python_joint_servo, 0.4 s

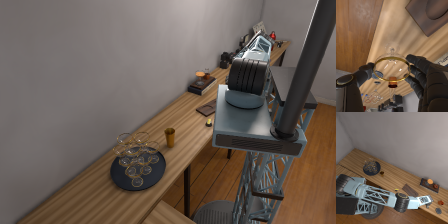R joints 104 88 32 48 -52 33 -66, 35 -961 142, 0 -34 -94, 100 -1 0, 88, tips 0 -57 176, 30 45 178, 0 54 178, -30 46 178. Torso joints 924. Camera 172 817 1072, 22 -79 -58, -97 -24 -5
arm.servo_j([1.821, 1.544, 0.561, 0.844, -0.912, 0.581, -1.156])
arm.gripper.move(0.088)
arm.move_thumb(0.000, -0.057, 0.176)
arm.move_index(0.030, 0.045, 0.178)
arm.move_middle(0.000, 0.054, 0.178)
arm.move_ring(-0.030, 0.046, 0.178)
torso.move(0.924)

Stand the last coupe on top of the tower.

arm.servo_j([1.856, 1.338, 0.546, 1.083, -0.895, 0.575, -1.110])
arm.gripper.move(0.073)
arm.move_thumb(0.000, -0.047, 0.175)
arm.move_index(0.030, 0.044, 0.178)
arm.move_middle(0.000, 0.042, 0.177)
arm.move_ring(-0.030, 0.043, 0.177)
